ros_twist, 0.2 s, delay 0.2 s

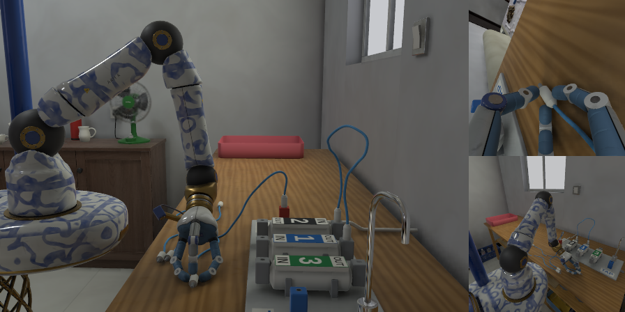R 418 -119 17, 5 -83 -56, -1 56 -83, 21, tips 0 -20 147, 16 7 145, -17 7 146. Base. Camera 548 -875 384, -7 98 -17, 100 7 -1

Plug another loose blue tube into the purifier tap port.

twist: {linear: {x: 0.000, y: 0.000, z: 0.000}, angular: {x: 0.00, y: 0.00, z: 0.00}}
gripper: {position: 0.001}
thumb: {thumb_x: 0.000, thumb_y: 0.000, thumb_z: 0.000}
index: {index_x: -0.120, index_y: -0.070, index_z: -0.054}
middle: {middle_x: 0.115, middle_y: -0.070, middle_z: -0.050}
cmd_vel: {linear: {x: 0.000, y: 0.000}, angular: {z: 0.00}}
